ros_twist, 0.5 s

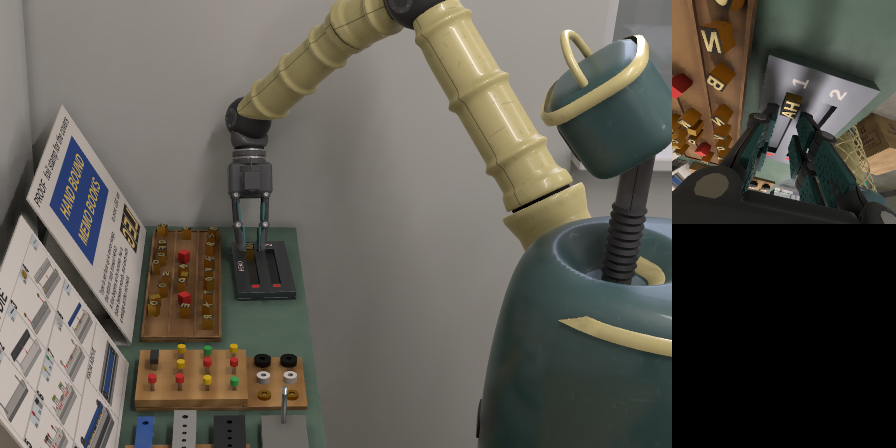R 658 -497 47, -15 44 -88, -94 -33 0, 24. Base. Camera 214 1326 997, 14 -89 -43, -98 -18 5

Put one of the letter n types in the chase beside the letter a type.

twist: {linear: {x: 0.000, y: 0.001, z: 0.017}, angular: {x: 0.00, y: 0.00, z: 0.00}}
gripper: {position: 0.024}
cmd_vel: {linear: {x: 0.000, y: 0.000}, angular: {z: 0.000}}
